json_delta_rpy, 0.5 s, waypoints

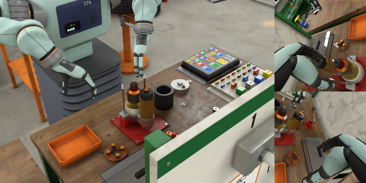R 446 -218 252, 0 0 -100, 76 65 0, 74, tips 12 -4 105, 18 82 106, 3 82 105. L 418 27 220, 0 1 -100, -73 69 0, 57, tips 13 -6 105, 18 -75 106, 3 -77 105. Base. Camera 1133 -520 795, -64 48 -60, 62 79 -3

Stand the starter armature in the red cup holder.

{"right": {"position": {"x": 0.3, "y": -0.2, "z": 0.0}, "grip": 0.93, "index": {"index_x": -0.1, "index_y": 0.1, "index_z": 0.0}, "middle": {"middle_x": 0.1, "middle_y": 0.5, "middle_z": 0.0}}, "left": {"position": {"x": 1.3, "y": -29.8, "z": -40.5}, "rotation": {"roll": -0.3, "pitch": 0.0, "yaw": -1.0}, "grip": 0.78, "thumb": {"thumb_x": 0.1, "thumb_y": 4.4, "thumb_z": -0.8}, "index": {"index_x": 0.0, "index_y": -2.4, "index_z": -0.8}, "middle": {"middle_x": 0.0, "middle_y": -1.4, "middle_z": 0.2}}, "base": {"forward": 0.0, "left": 0.1, "turn_left": 0.0}}
